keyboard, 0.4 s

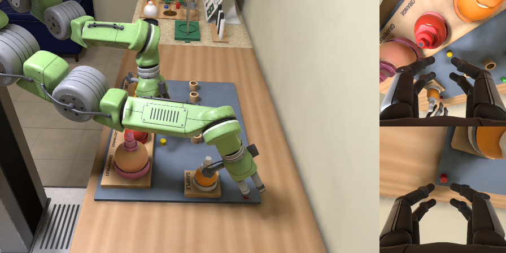R 202 667 555, 44 89 13, -28 0 96, 29, tips 19 -23 147, 18 22 146, -18 23 147, -18 -23 147. L -62 627 747, 13 98 -13, 57 4 82, 31, tips 18 23 146, 18 -23 147, -18 -23 147, -18 23 146. Base. Camera 1604, 4 65 76, 100 -6 0

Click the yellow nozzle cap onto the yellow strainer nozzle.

R> f2 L> d29 f39 w2 i4 q5 j3
